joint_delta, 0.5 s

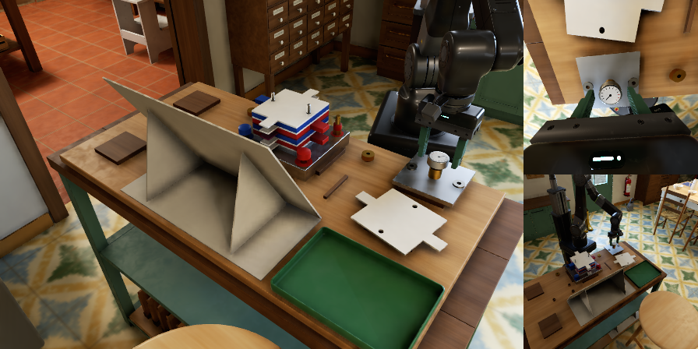R joints -20 18 103 0 58 37, 429 61 96, 0 0 -100, -29 -96 0, 60. Torso joints 328. Base. Camera 1228 34 645, -71 -34 -62, -39 92 -6

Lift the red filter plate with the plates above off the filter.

R582445461500594618486 B500500500
